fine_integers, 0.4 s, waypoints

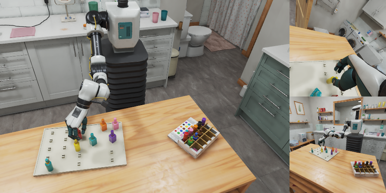R 659 -320 135, 3 -2 -100, 73 -68 4, 22, tips 15 29 124, 23 65 126, 6 65 125, -10 40 66, -22 39 59. Base. Camera 1343 -223 923, -73 22 -64, 24 97 6
65943,-31963,13527,28521,12344,312,2172,1514,2859,12421,2334,6513,12593,598,6548,12540,-963,4033,6599,-2153,3942,5916,0,0,0

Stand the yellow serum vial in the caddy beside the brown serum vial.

66015,-31700,13567,28502,12333,285,2166,1504,2866,12422,2305,6562,12595,546,6565,12538,-968,4042,6540,-2137,3942,5920,-150,-728,-263
